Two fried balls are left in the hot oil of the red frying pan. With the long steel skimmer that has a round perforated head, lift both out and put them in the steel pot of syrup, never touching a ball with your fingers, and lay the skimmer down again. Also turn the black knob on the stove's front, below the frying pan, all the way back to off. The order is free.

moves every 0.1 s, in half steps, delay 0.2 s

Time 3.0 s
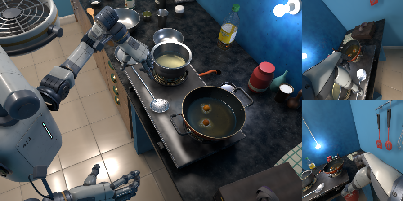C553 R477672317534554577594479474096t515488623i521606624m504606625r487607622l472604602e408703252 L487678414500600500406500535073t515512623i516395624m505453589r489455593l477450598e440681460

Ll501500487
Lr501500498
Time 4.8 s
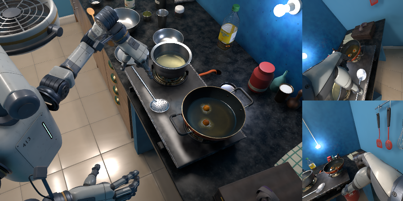C553 R477672317532554578595481473092t515493624i521600626m504601625r488601622l472600604e390678244 L487678414500600500406500535064t515507624i515400625m506456574r490460567l479461560e440681460

R513542521546494547500t500512500i500488500m500488500r500488500l501491503 Lt500489491i500513486
R515554526555492560500t500512500i500490500m500488500r500488500l501490502 Lt501487483i501512483
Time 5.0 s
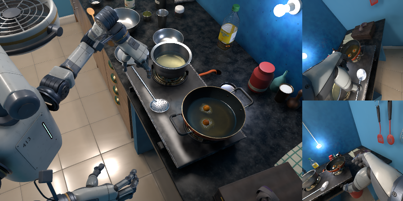C553 R477674318527549583596492474077t515501624i521592626m504594625r488594622l472596607e391678244 L487678414500600500406500535053t515500624i515408625m506456574r490460567l479461560e440681460

R517558531559492566500t500512500i500489500m500488500r500488500l500486501 Lt500490485i501510489
R517562533561492566500t500511500i500488500m500488500r500488500l500488500 Lt501489490i502510496
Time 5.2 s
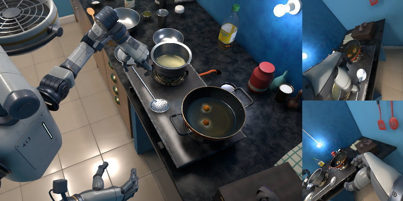C553 R478679321516537591596515477062t515508624i521584626m504586625r488586622l473590609e394680244 L487678414500600500406500535039t515492619i515419615m506456574r490460567l479461560e440681460

R515562532561494566500t500509500i500489500m500488500r500488500l500489500 Lt500489496i501509499
R512560533559494568500t500508500i500494500m500495500r500495500l500496500 Lt501490499i500505500
